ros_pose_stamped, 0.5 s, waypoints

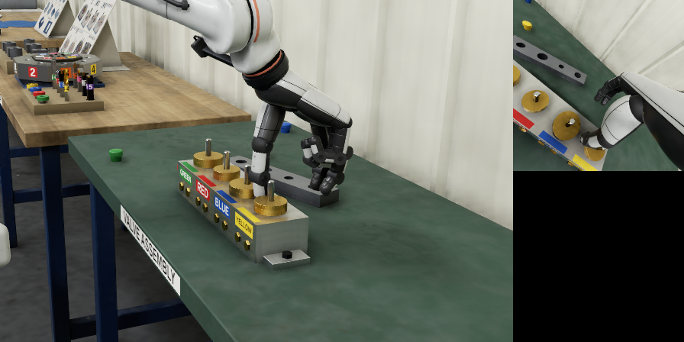R 411 -577 929, -1 0 -100, 97 -23 -1, 87, tips 28 8 177, 34 116 178, 9 116 178, -14 57 94, -30 56 85. Base. Camera -371 -1203 1275, 71 64 -31, 68 -73 3
pose: {position: {x: 0.4110, y: -0.5774, z: 0.9295}, orientation: {x: -0.785, y: -0.620, z: 0.005, w: 0.003}}
gripper: {position: 0.0874}
thumb: {thumb_x: 0.0277, thumb_y: 0.0078, thumb_z: 0.1769}
index: {index_x: 0.0339, index_y: 0.1164, index_z: 0.1783}
middle: {middle_x: 0.0093, middle_y: 0.1164, middle_z: 0.1778}
ring: {ring_x: -0.0141, ring_y: 0.0572, ring_z: 0.0939}
little: {little_x: -0.0301, little_y: 0.0557, little_z: 0.0848}
base: {forward: 0.0000, left: 0.0000, turn_left: 0.000}

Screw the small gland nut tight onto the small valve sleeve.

pose: {position: {x: 0.3780, y: -0.6144, z: 0.9283}, orientation: {x: -0.762, y: -0.648, z: 0.002, w: 0.004}}
gripper: {position: 0.0764}
thumb: {thumb_x: 0.0177, thumb_y: 0.0184, thumb_z: 0.1766}
index: {index_x: 0.0338, index_y: 0.1165, index_z: 0.1783}
middle: {middle_x: 0.0094, middle_y: 0.1165, middle_z: 0.1778}
ring: {ring_x: -0.0141, ring_y: 0.0573, ring_z: 0.0933}
little: {little_x: -0.0301, little_y: 0.0557, little_z: 0.0846}
base: {forward: 0.0004, left: -0.0001, turn_left: 0.001}
